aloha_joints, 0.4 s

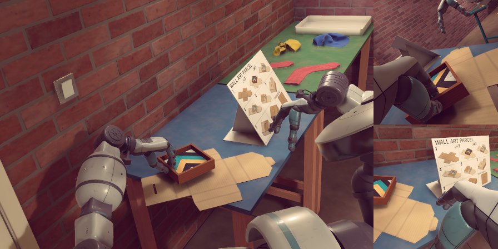R joints 89 38 -36 116 56 -89 61, 752 -90 144, -4 42 -90, 100 0 -5, 119, tips 21 -14 152, 30 130 154, 6 130 155. L joints 94 50 -42 76 110 -75 -58, 849 312 66, 9 -28 -95, -30 91 -30, 3, tips 21 -48 152, 27 -70 155, 6 -71 154. Torso joints 286. Base. Camera -302 390 847, 87 -13 -47, -22 -97 -13
[1.634, 0.868, -0.728, 1.331, 1.912, -1.304, -1.007, 0.02, 0.021, -0.048, 0.152, 0.027, -0.070, 0.155, 0.006, -0.071, 0.154, 1.561, 0.668, -0.622, 2.023, 0.975, -1.551, 1.073, 1.00, 0.021, -0.014, 0.152, 0.030, 0.130, 0.154, 0.006, 0.130, 0.155, 0.286, 0.000, 0.000, 0.000]

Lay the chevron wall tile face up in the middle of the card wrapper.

[1.654, 0.795, -0.752, 1.284, 1.998, -1.457, -1.182, 0.00, 0.025, -0.077, 0.140, 0.029, -0.046, 0.144, 0.007, -0.060, 0.148, 1.559, 0.669, -0.622, 2.023, 0.975, -1.549, 1.072, 1.00, 0.021, -0.014, 0.152, 0.030, 0.130, 0.154, 0.006, 0.130, 0.155, 0.287, 0.000, 0.000, 0.000]
